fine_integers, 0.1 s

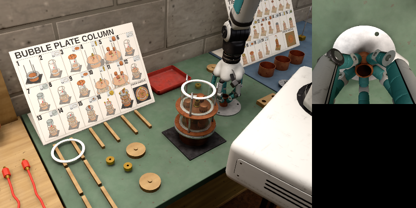R 420 -309 42, 0 0 -100, 96 -28 0, 24, tips 0 -20 146, 19 -6 147, 12 16 147, -12 16 147, -19 -6 146. Base. Camera 38 544 679, 51 -62 -60, -77 -64 0
41975,-30879,4235,-25159,-18808,-10,2393,0,-2010,14632,1887,-588,14693,1186,1605,14711,-1189,1588,14727,-1872,-619,14615,0,0,0

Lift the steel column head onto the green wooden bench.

41917,-30783,4362,-25163,-18816,15,911,0,-1062,14135,435,-137,13893,194,357,13909,-46,432,13920,-578,-210,13919,-2,1,0
